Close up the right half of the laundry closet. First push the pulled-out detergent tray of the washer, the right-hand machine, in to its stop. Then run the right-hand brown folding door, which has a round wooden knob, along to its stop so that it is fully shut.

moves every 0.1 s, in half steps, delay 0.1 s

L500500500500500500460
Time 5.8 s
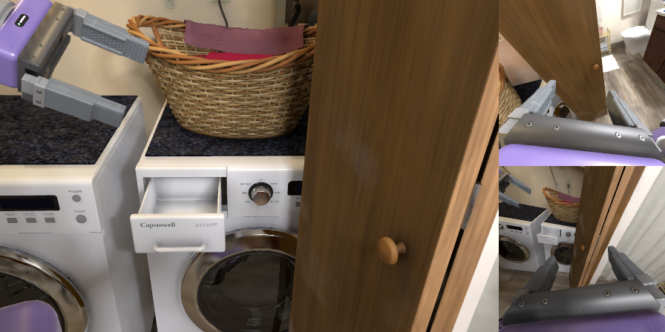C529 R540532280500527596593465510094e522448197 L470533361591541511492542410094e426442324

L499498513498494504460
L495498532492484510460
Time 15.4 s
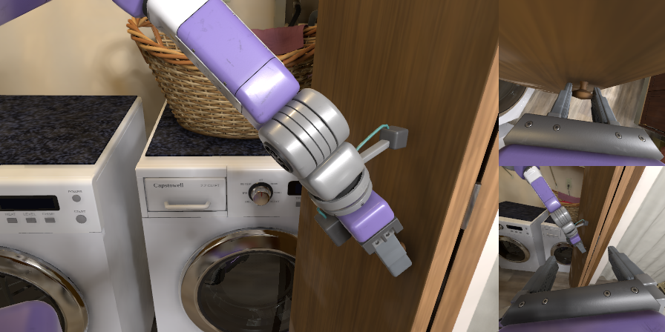C529 R540532280500527596593465510094e522449197 L549588354557581514530496405038e459496366

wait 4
L487500502500496500500
L469500504500492500500
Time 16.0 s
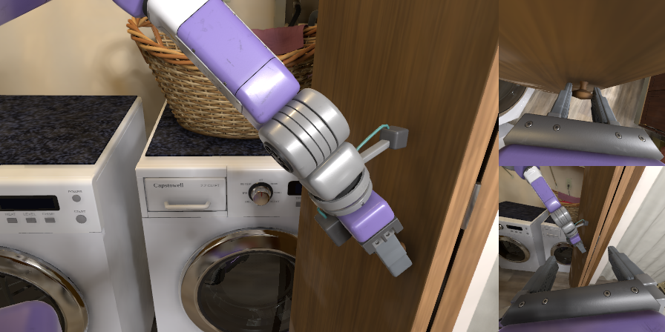C529 R540532280500527596593465510094e522449197 L549588354557581514530496405038e459496366

L445500508500484500500
L427500513498478501500
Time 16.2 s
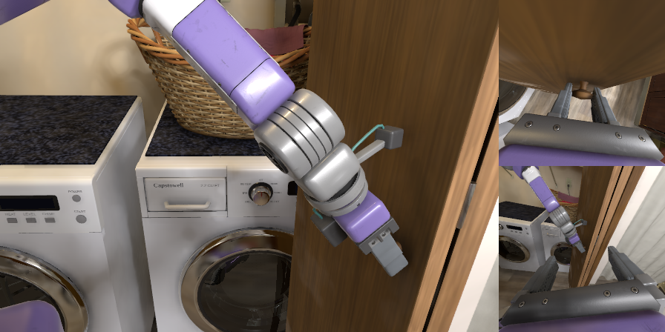C529 R541532280500527596593465510094e522449197 L547588354557581516532496405038e457496367

L411500518498474501500
L404500525498470501500
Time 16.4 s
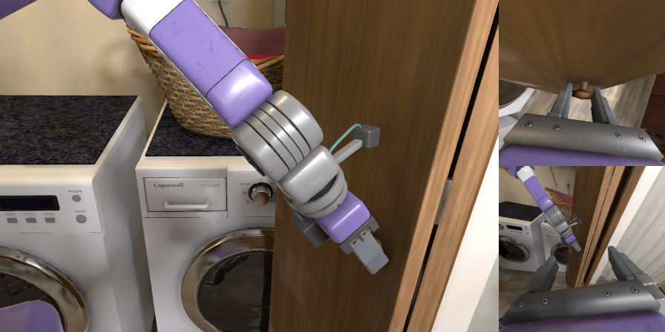C529 R541532280500527596593465510094e522449197 L539588355555581520540496408038e452496368

L402500534500468500500
L404500540500468500500
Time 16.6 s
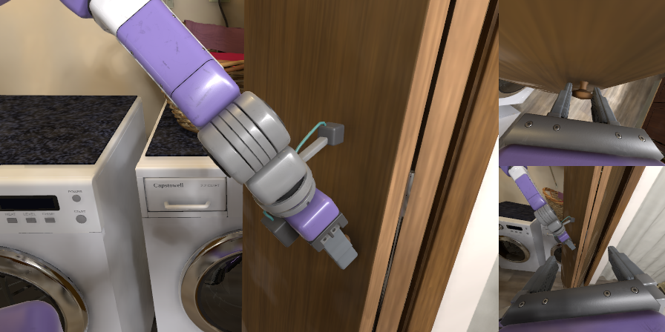C529 R541532280500527596593465510094e522449197 L529588358553581526550496413038e444496368

L407500548500466500500e425496495
L408500554500464500500
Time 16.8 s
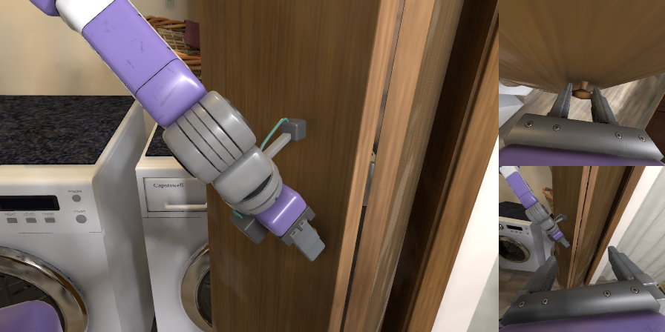C529 R540532280500527596593465510094e522449197 L519588361549581532560496420038e436495368

L412500563500464500500
L418500571500462500500
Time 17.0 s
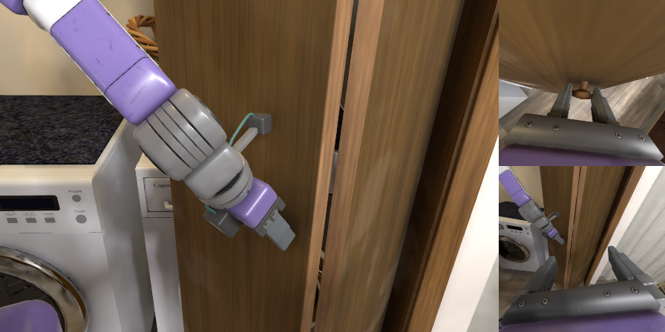C529 R540532280500527596593465510094e522448197 L509588366545581538570495428038e429495367

L425500579500462500500
L434500585500462500500
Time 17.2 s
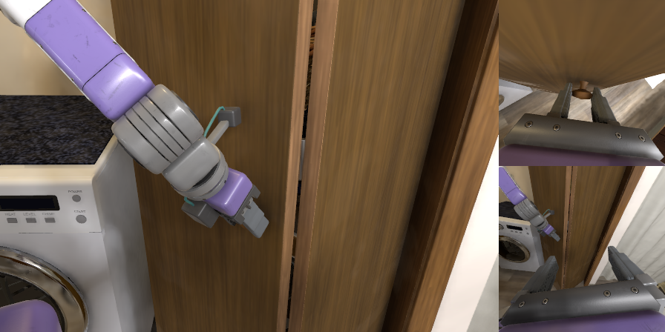C529 R540532280500527596593465510094e522448197 L500588373539581544579495439038e422493366

L443500591501460502500
L452500597503460501500
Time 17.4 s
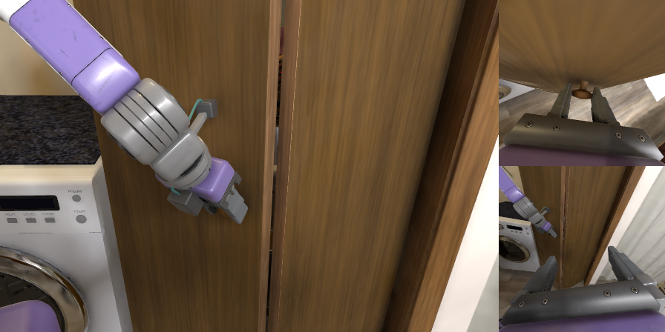C529 R540532280500527596593465510094e522448197 L493588381533581548587495450038e419491364

L464500601503460501500
L474500601501462502500e511508505
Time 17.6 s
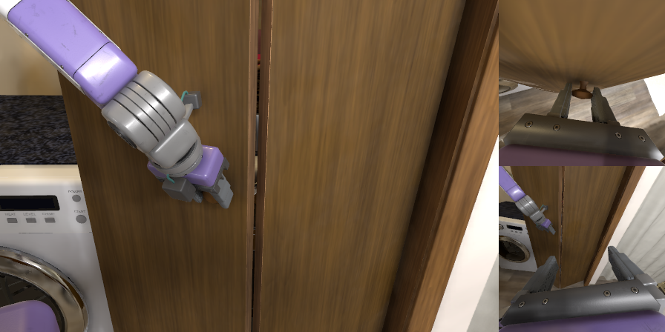C529 R540532280500527596593465510094e522448197 L488588388527581551592495460038e417490363

L487502600501464502500e517518511
L495502594501468502500e528518513
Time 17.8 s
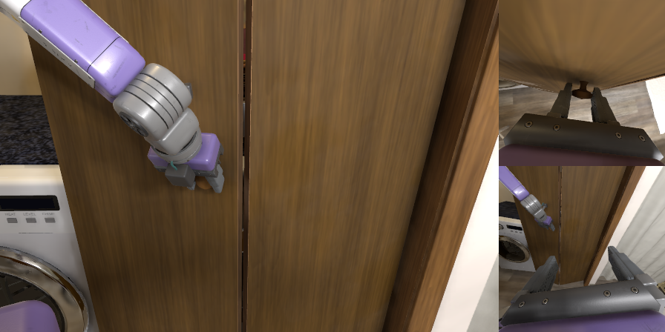C529 R540532280500527596593465510094e522448197 L483588401517581556597495478038e418491364

L502502578501474502500e530518513
L507502560501482502500
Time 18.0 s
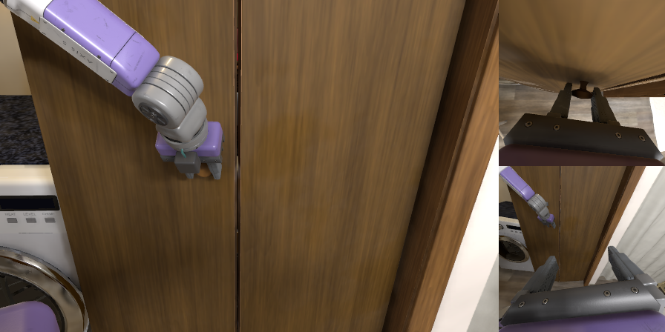C529 R540532280500527596593465510094e522448197 L482588411509581557600495491038e421493365

L507502543500488500500
L507502532500492500500
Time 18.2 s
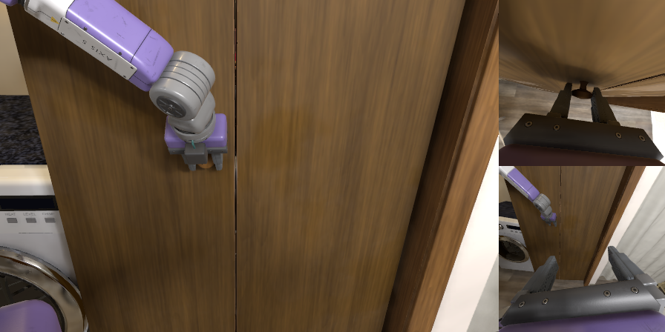C529 R540532280500527596593465510094e522448197 L482588417505581558600495498038e424495366

L507502524500496500500
L506502520500496500500
